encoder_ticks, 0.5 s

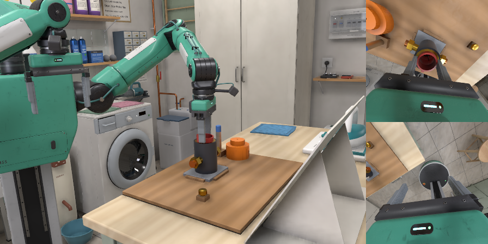R joints 101 6 -63 100 -73 115 -79, 419 61 292, 0 0 -100, 0 -100 0, 110. L joints -3 122 -4 117 116 -71 59, 432 475 136, -1 0 -100, 59 -81 -1, 51. Torso joints 575. Camera 1206 -100 413, -82 52 -23, 55 84 -5
3194,2111,1333,3187,1217,3358,1149,110,2013,3435,2005,3384,3372,1242,2715,51,575

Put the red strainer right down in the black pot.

3195,2111,1334,3188,1217,3359,1149,110,2013,3435,2007,3382,3375,1239,2714,66,575
